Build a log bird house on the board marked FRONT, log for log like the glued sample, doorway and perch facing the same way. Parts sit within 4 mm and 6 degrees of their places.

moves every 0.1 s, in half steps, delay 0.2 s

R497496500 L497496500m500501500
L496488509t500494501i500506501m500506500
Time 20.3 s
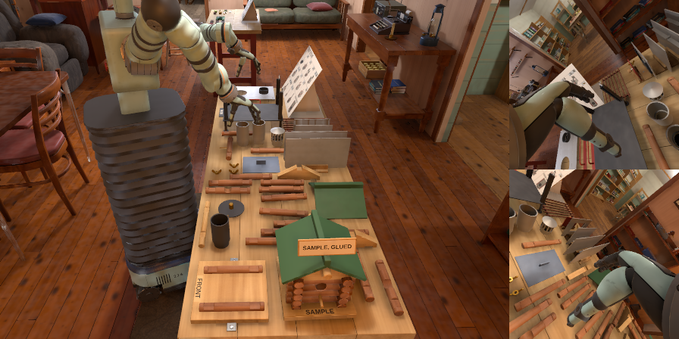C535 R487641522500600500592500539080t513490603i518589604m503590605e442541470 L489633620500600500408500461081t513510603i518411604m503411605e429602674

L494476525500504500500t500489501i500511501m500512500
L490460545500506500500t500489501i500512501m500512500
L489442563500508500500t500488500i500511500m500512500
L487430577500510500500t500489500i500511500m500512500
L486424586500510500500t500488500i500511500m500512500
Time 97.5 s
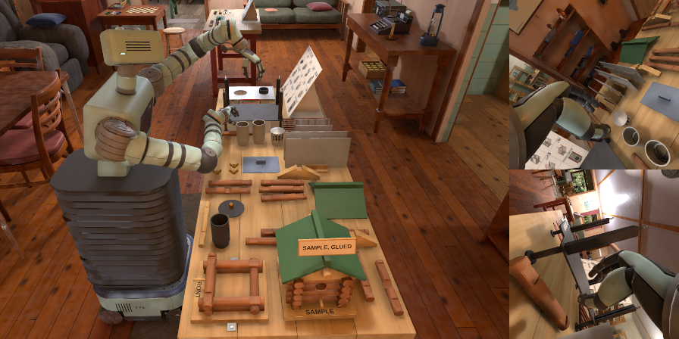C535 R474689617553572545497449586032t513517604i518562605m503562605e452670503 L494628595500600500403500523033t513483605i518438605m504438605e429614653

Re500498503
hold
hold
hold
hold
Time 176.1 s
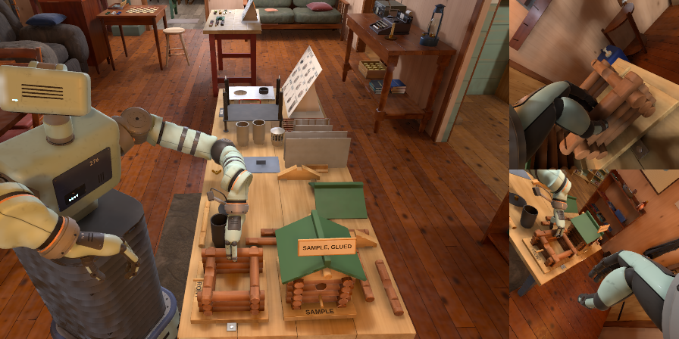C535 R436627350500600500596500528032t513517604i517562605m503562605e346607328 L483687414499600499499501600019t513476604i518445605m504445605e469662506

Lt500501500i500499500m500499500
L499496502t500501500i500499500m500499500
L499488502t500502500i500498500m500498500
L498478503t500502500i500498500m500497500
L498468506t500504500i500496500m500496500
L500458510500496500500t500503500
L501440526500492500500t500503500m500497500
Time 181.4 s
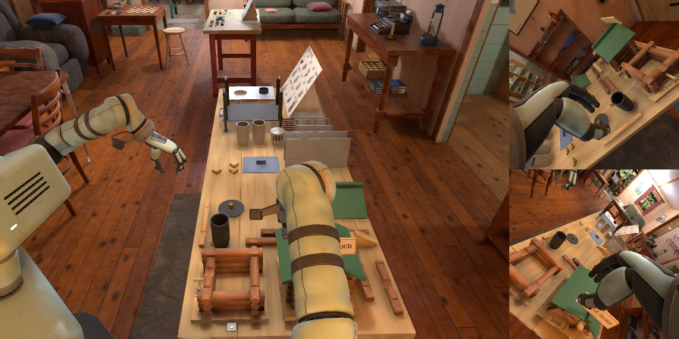C535 R515627381500600500491500600032t513517604i517562605m503562605e518607289 L438640446500600500400500491032t513483604i518438605m504438605e350629451

B506451559
B506454555
B505458550
B504463545
B503468540
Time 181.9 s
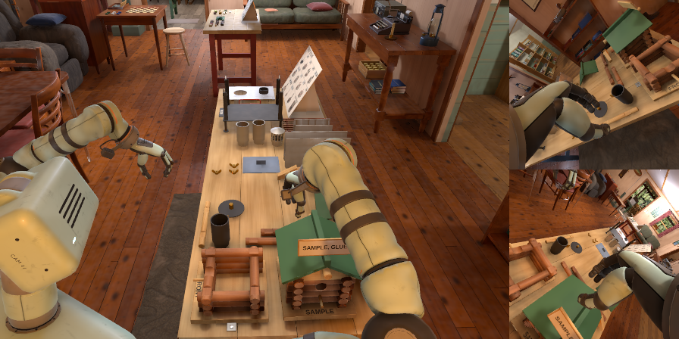C535 R521627396500600500468500595032t513517604i517562605m503562605e545607307 L431640441500600500405500468032t513483604i518438605m504438605e344629424

B502472534
B502476528
B502481522
B501487516
B501492511
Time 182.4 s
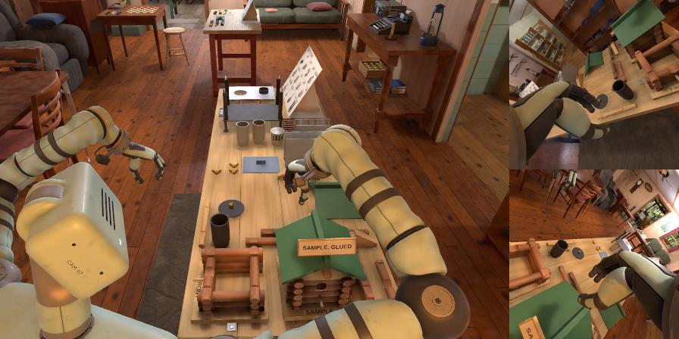C535 R522627405500600500455500589032t513517604i517562605m503562605e560607321 L427640437500600500411500454032t513483604i518438605m504438605e343629408

B500496505
B500494501
B500485500
B501472500
B501461501
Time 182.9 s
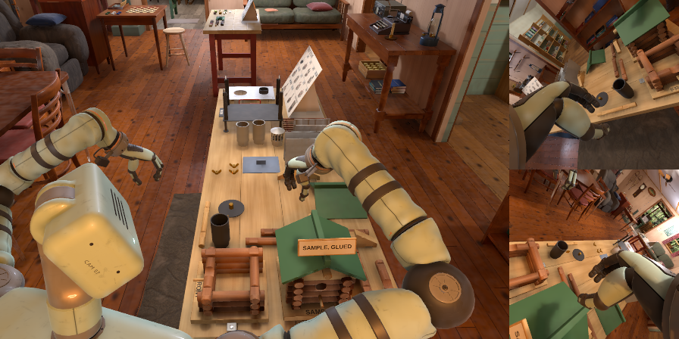C535 R523627408500600500452500587032t513517604i517562605m503562605e564607325 L426640436500600499413500451032t513483604i518438605m504438605e344629404

B501452501
B502445501
B502439501
B502436502
B502437502
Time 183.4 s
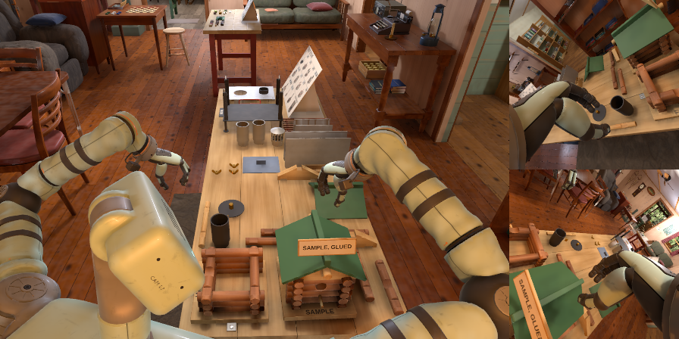C535 R548627402500600500451500587032t513517604i517562605m503562605e592607318 L451640429500600500413500451032t513483604i518438605m504438605e372629396

B501439501
B501443501
B502450501
B501459501
B501469501
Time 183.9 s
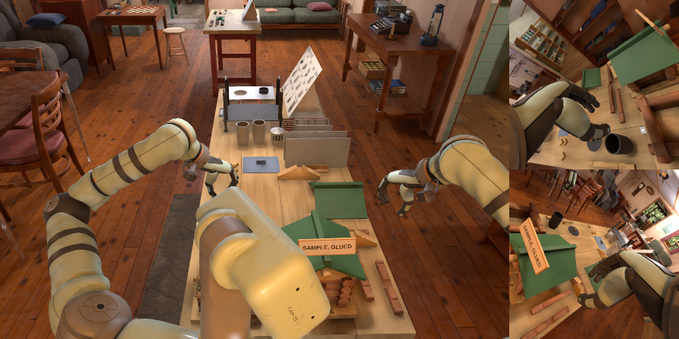C535 R577627395500600500451500587032t513517604i517562605m503562605e618607312 L480640422500600500413500450032t513483604i518438605m504438605e398629389

B501481500
hold
hold
hold
hold
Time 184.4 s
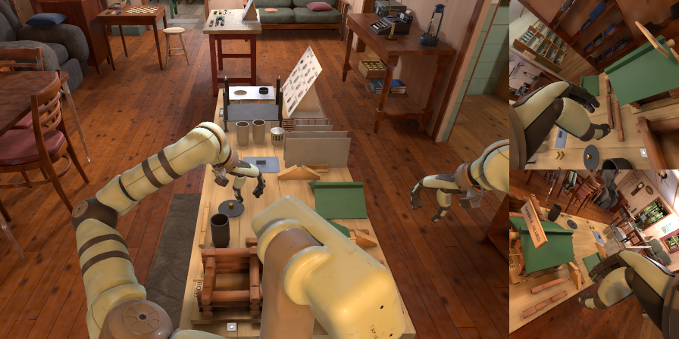C535 R591628392499600500451500587032t513517604i517562605m503562605e632607309 L494640418500600500413500450032t513483604i518438605m504438605e411629386

hold
hold
hold
hold
R496498499500498500500
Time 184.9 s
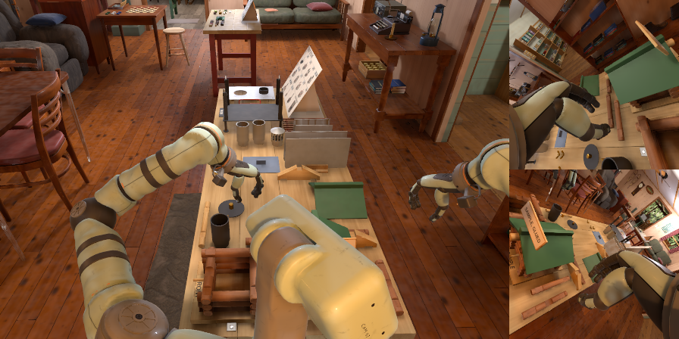C535 R590627392500600500451500587032t513517604i517562605m503562605e632607309 L494640419500600500413500450032t513483604i518438605m504438605e411629386

R495512504500490500500t500503500i500499500m501499500
R492528511500482503500t500507499i500496499m501498499
R488548521502468504500t500502500i500499500m500499500
R483566527502456504500t500499500
R479576529501452506500
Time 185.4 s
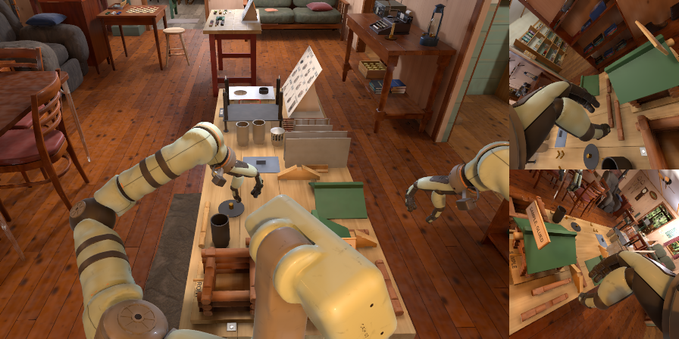C535 R589631393499600500444499583029t513519604i517561605m504561605e632609311 L493640419500600500413500450032t513483604i518438605m504438605e411629386

R478578531501450506500
R477578533502448504500
R477578533502446504500
R480578532501446506500
R480578532501450506500
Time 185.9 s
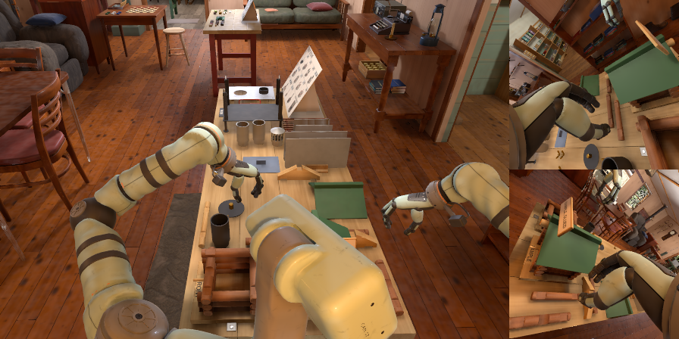C535 R584651402494600499413495550030t513518604i517560605m503561605e629622325 L493640419500600500413500450032t513483604i518438605m504438605e411629386

R479574529502454504500
R481566523503460502500e445558564
R486552517502470501500e450554546
R493538510502482501500e462540532
R496518502503492500500e479522519
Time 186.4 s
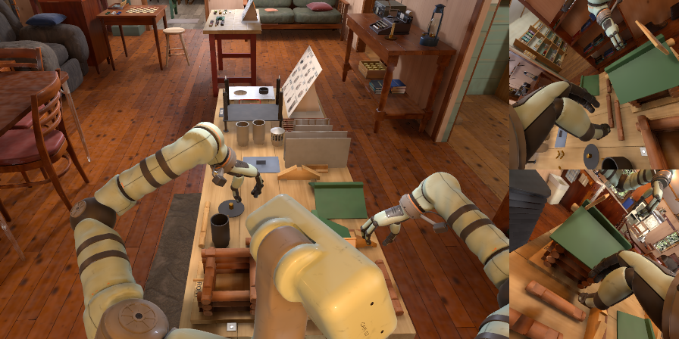C535 R578673411490599496401490506030t513518604i517560605m503561605e618638342 L493640419500600500413500450032t513483604i518438605m504438605e411629386

R498502499501498498500
R500496497
hold
R500500497
R502510497
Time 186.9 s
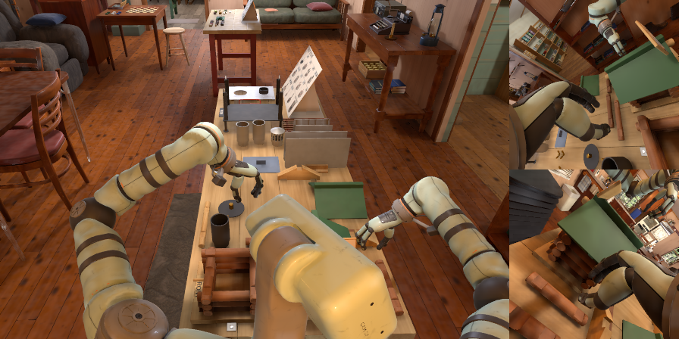C535 R577678413490599496401490497030t513518604i517560605m503561605e613643346 L493640419500600500413500450032t513483604i518438605m504438605e411629386

R505524496
R503538495
R501548496
R500552497
R500554497
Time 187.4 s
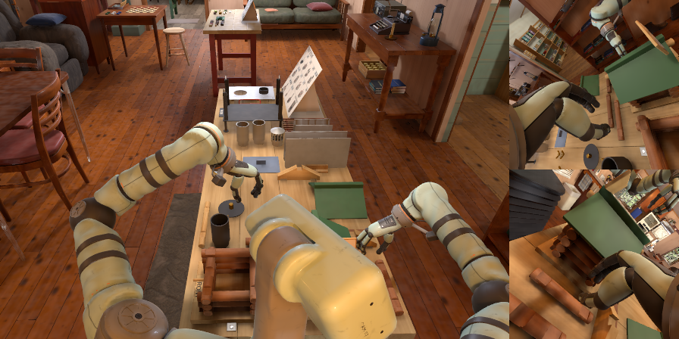C535 R578684412490599496401490497030t513518604i517560605m503561605e613646345 L493640419500600500413500450032t513483604i518438605m504438605e411629386

R500554497
R500552497
R492544497
R487534498
R488524496
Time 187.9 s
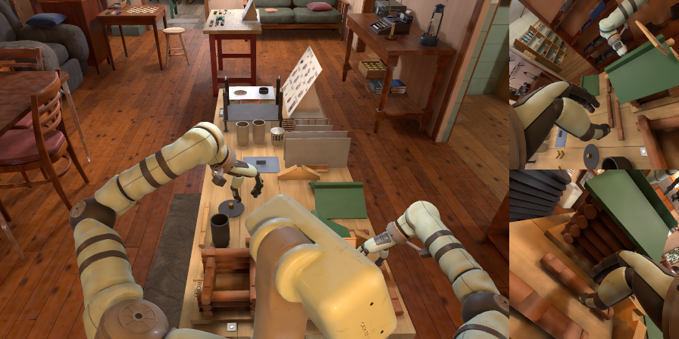C535 R578700412490599496401489497030t513518604i517560605m503561605e610654345 L493640419500600500413500450032t513483604i518438605m504438605e411629386

R495514497
R498504496
hold
hold
hold
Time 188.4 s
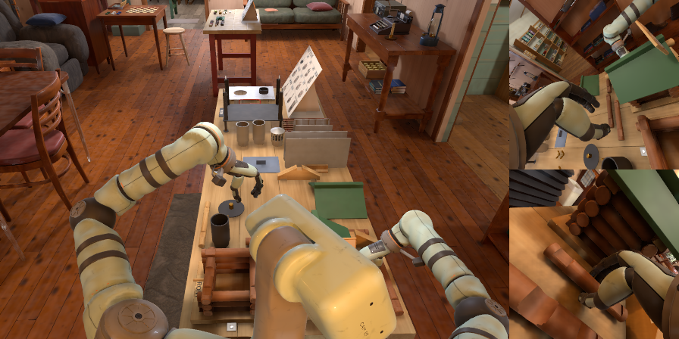C535 R576706412490599496401490497030t513518604i517560605m503561605e609658345 L493640419500600500413500450032t513483604i518438605m504438605e411629386

hold
R500498497t500504500i500496500m500495500
hold
Ri500496500
Rt500503500i500496500m500497500
Rt500502500i500499500m500499500
R501494498t501508498i500495499m500498499
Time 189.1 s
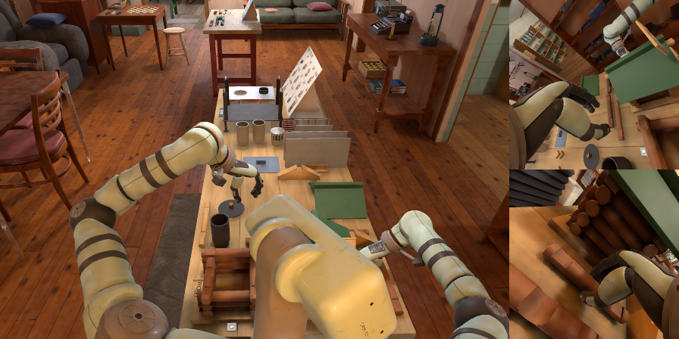C535 R576706412490599496401490497023t513521604i517557605m503557605e609658345 L493640419500600499413500450032t513483604i518438605m504438605e411629386

R507476497t501514496i500492497m501496498
R512452497t501515496i500491497
R511422498t501515496i500490497m500494498
R504398498
R500382497e511436508
R498378496
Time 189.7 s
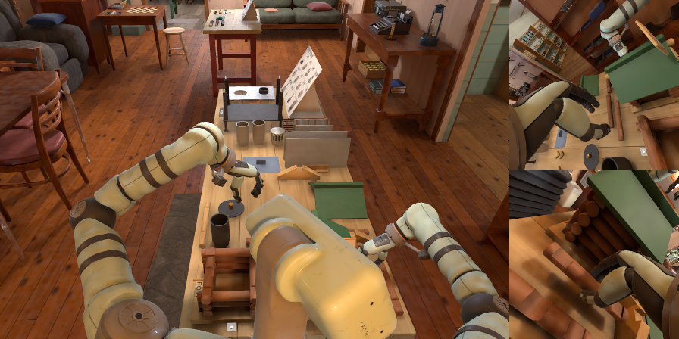C535 R578697412490599496401490497020t513523604i518555605m504556605e611653345 L493640419500600499413500450032t513483604i518438605m504438605e411629386

R496378495500502500500
R491378496500504500500e493452510
R481378492499508502500
R469382488499514502500
R454390482500522500500
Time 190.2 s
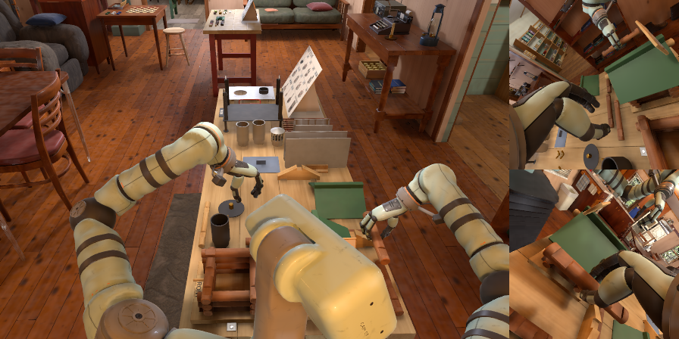C535 R577664412490599497400490499019t513523604i518555605m503555605e614637346 L493640419500600499413500450032t513483604i518438605m504438605e411629386

R439398479500528500500
R427406475499534502500
R417414472500540503500
R412420469502542501500
R407426468502544501500
